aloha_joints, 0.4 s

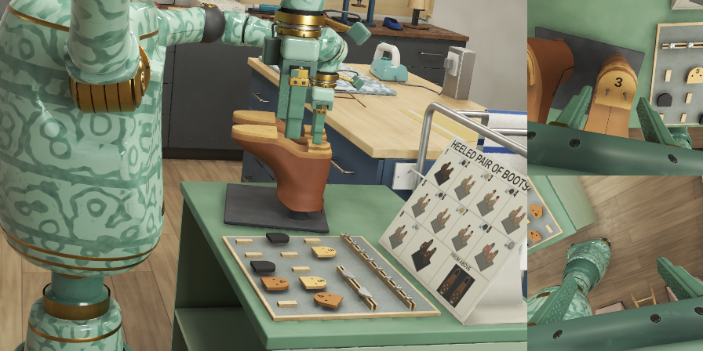R joints 13 130 10 122 164 -100 61, 319 -352 432, 0 0 -100, 0 -100 0, 110. L joints 98 65 -97 83 124 -104 47, 496 447 221, -1 0 -100, -7 -100 0, 63. Torso joints 368. Base. Camera 160 -1557 702, 11 95 -28, 99 -8 10
[1.707, 1.126, -1.687, 1.455, 2.164, -1.812, 0.828, 0.57, 0.219, 2.267, 0.176, 2.122, 2.859, -1.749, 1.062, 1.00, 0.368, 0.000, 0.000, 0.000]

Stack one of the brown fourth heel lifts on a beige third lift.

[1.858, 1.113, -1.739, 1.575, 2.280, -1.934, 1.039, 0.57, 0.219, 2.267, 0.176, 2.121, 2.858, -1.749, 1.061, 1.00, 0.368, 0.000, 0.000, 0.000]
